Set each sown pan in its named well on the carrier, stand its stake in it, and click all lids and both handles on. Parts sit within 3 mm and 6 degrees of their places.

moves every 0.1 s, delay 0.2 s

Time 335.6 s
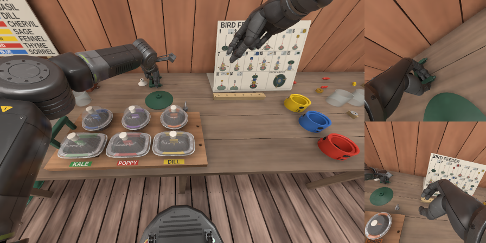C551 R534541341461592509522500597026t515526624i524567625m506567626r490541566l478539559e611526276 L465600394500600500513500401010t515466624i524441625m506441625r490459565l479461559e427542301

Li498513495m499512494r500500497l501499498
Ll500500498
Lr500500497l500500498
hold
Lr500499497l500499498
R498498499500498499500t500497501i500504500m500503500 L499492499
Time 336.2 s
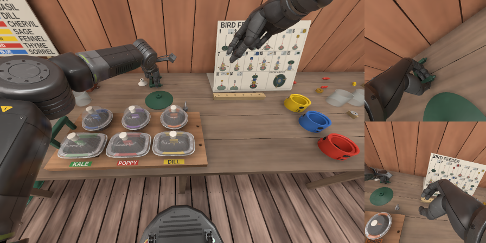C551 R534541341461592509522500597026t515526624i524567625m506567626r490541566l478539559e611526276 L465600394500600500513500401008t515465624i524441625m506441625r490460560l479460554e427542301

R496497499498495497500 L499479499
R493496500496491494500 L500462498r500499498l500499498e503483496
R490494500495487492500 L500449495e504475495
R488494500494485491500 L505448484502503503500e496469491
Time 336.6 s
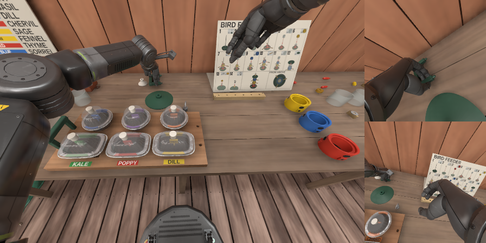C551 R533540341463593506518501598032t514524625i524570625m506570626r490541566l478539559e611526276 L465596394500600500513500401008t515465624i524441625m506441625r490459558l479459553e427541301

R488494501494484491500 L511457468503506506500r499498499e486465487
R488494501493484491500e479490513 L517470454504509510500
R488493501493484491500 L521480446505511511500
R488493500494485491500 L524486445506513513500
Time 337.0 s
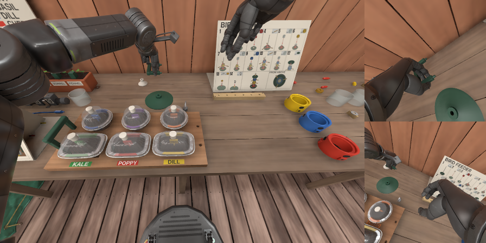C551 R529538341476597490496510599033t514523625i524571625m506570626r490541566l478539559e603522282 L469577384493600504506504400008t515464624i524441625m506441625r490457556l478458551e423525295

R488495500494485491500 L525489446506513514500
R488495501493484491500 L526490452506514514500
R488494501493484491500 L526490456505514514500e509478489
R487494500493484490500 L526490460505514514500e513478489
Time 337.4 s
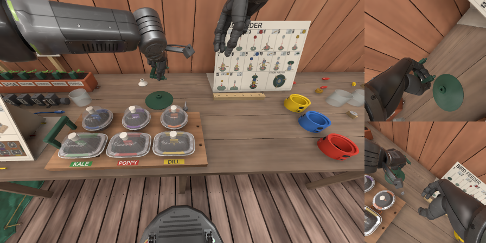C551 R526537341491597477478520595033t514523625i524571625m506570626r490541566l478539559e593519288 L478572364477596515487513402008t515464624i524441625m506441625r490457556l478458551e420515289

R487494499494484490500 L525489463506514514500
R488494499493484491500 L524489465507514514500
R488495500493485492500 L525490465506514514500
R489496500494487493500 L525489466506513515500
